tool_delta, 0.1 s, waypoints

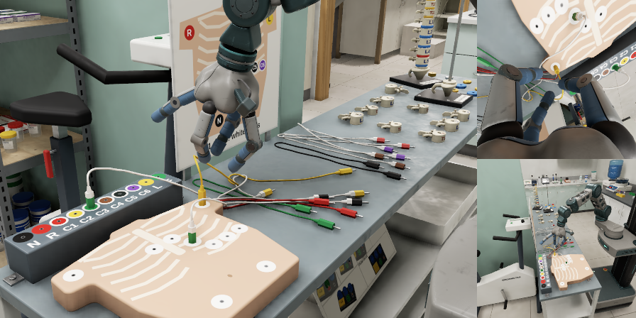R -46 320 803, -25 96 13, -84 -28 46, 146, tips 0 -47 158, 18 0 157, 0 118 143, -18 0 157. Base. Camera 459, 0 39 92, 100 0 0

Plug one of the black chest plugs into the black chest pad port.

R469466479505504485501t500500501i500500500m500500500r499500500 B500500500
